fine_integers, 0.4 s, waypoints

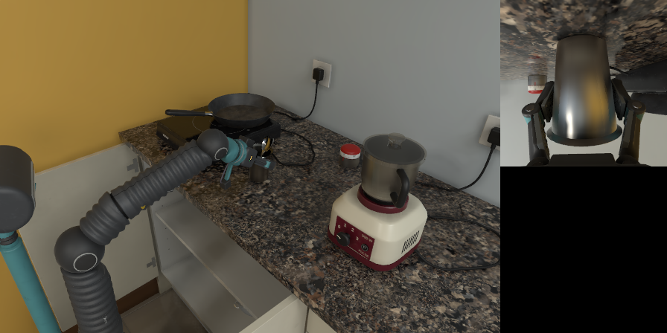R 595 -8 966, 81 13 -57, -16 99 0, 67. Camera -47 -726 1561, 54 65 -54, 77 -64 1
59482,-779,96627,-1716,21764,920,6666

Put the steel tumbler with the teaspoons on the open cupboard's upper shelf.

59110,-582,97130,-1718,21767,917,5409
